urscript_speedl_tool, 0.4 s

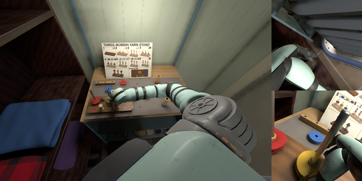R -157 553 368, -37 93 -4, -10 0 99, 38, tips 13 3 104, 13 71 105, 5 38 52. L -211 968 -208, 4 96 -28, 13 -28 -95, 81, tips 13 10 103, 18 -89 104, 3 -90 105. Base. Head -36 48. Camera 1434, 3 77 63, 100 -4 0

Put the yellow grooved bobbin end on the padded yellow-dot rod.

speedl(in_tool([0.001, -0.002, -0.004, 0.02, 0.00, -0.05]), a=5) # right
rq_move(109) # right
set_thumb([0.000, -0.017, 0.000]) # right
set_index([0.000, 0.023, 0.000]) # right
set_middle([0.000, 0.000, 0.005]) # right
speedl(in_tool([0.000, 0.000, 0.000, 0.00, 0.00, 0.00]), a=5) # left
rq_move(0) # left
set_thumb([0.000, 0.000, 0.000]) # left
set_index([0.000, 0.000, 0.000]) # left
set_middle([0.000, 0.000, 0.000]) # left
set_base([0.000, 0.000, 0.000])
set_head([0.00, 0.00])
